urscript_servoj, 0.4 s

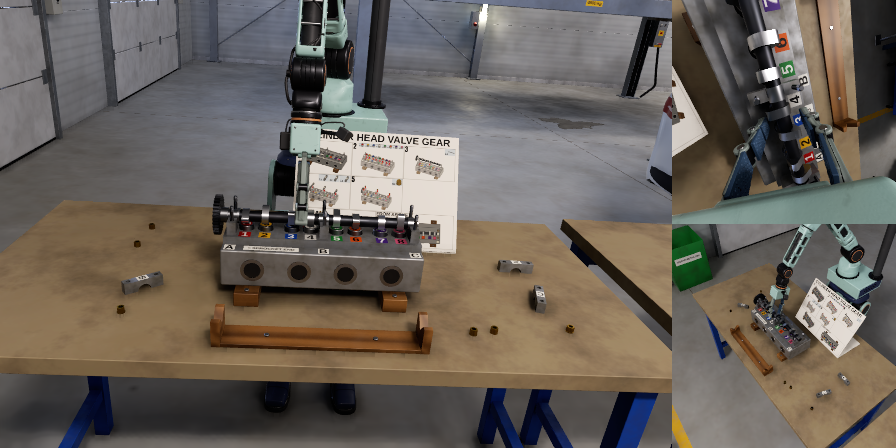R joints 15 33 8 112 -6 20 87, 548 -66 964, 25 0 -97, 97 0 25, 56. Torso joints 446. Base. Camera 1583 -66 1387, -92 7 -39, 4 100 7
servoj([0.2540, 0.5828, 0.1337, 1.9601, -0.1095, 0.3511, 1.5199])
rq_move(152)
set_torso([0.446])
set_base([0.000, 0.000, 0.0000])

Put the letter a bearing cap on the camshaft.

servoj([0.2725, 0.4571, 0.1686, 1.9705, -0.0843, 0.4780, 1.4781])
rq_move(78)
